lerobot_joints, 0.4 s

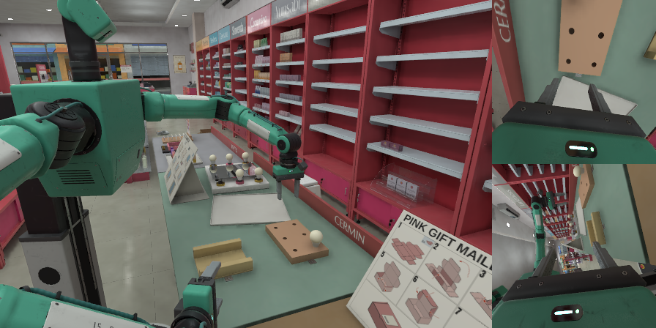R joints 56 86 -99 105 3 56 -46, 413 -351 182, 22 96 -16, 0 -16 -99, 74. L joints 85 33 -103 83 87 -73 -25, 660 184 146, 1 -2 -100, -97 -24 0, 60. Torso joints 754. Base. Camera 465 -875 618, 3 95 -30, 100 -4 -2
{"right_j1.pos": 55.7, "right_j2.pos": 86.2, "right_j3.pos": -99.4, "right_j4.pos": 104.7, "right_j5.pos": 3.1, "right_j6.pos": 56.2, "right_j7.pos": -46.4, "right_grip.pos": 67, "left_j1.pos": 84.8, "left_j2.pos": 33.1, "left_j3.pos": -102.5, "left_j4.pos": 83.1, "left_j5.pos": 87.5, "left_j6.pos": -73.1, "left_j7.pos": -25.3, "left_grip.pos": 55, "t1.pos": 753.5, "forward.pos": 0.0, "left.pos": 0.0, "turn_left.pos": 0.0}

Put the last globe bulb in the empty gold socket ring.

{"right_j1.pos": 55.7, "right_j2.pos": 86.3, "right_j3.pos": -99.4, "right_j4.pos": 104.8, "right_j5.pos": 3.1, "right_j6.pos": 56.1, "right_j7.pos": -46.4, "right_grip.pos": 67, "left_j1.pos": 83.1, "left_j2.pos": 19.0, "left_j3.pos": -100.1, "left_j4.pos": 69.1, "left_j5.pos": 88.2, "left_j6.pos": -74.9, "left_j7.pos": -8.8, "left_grip.pos": 55, "t1.pos": 753.5, "forward.pos": 0.1, "left.pos": -0.1, "turn_left.pos": 0.0}
